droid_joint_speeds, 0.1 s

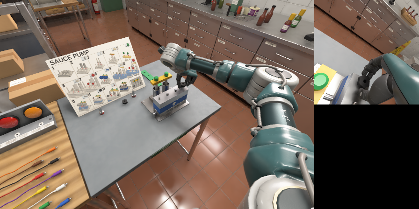R joints 77 53 -82 85 49 -101 112, 589 -376 986, 0 2 -100, 13 -99 -2, 28, tips 15 24 124, 24 69 125, 6 67 125, -11 43 56, -22 42 51. Torso joints 753. Base. Head -23 49. Camera 127 -35 1471, 61 -26 -75, -39 -92 0

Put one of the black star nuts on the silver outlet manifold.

[-0.09, 0.56, 0.02, 0.48, -0.10, 1.24, -1.60, 0.67, 0.002, -0.010, 0.002, 0.001, 0.010, 0.001, 0.000, 0.000, 0.000, 0.000, 0.000, 0.000, 0.000, 0.000, 0.000, -0.001, 0.000, 0.000, 0.00, 0.00, 0.00]
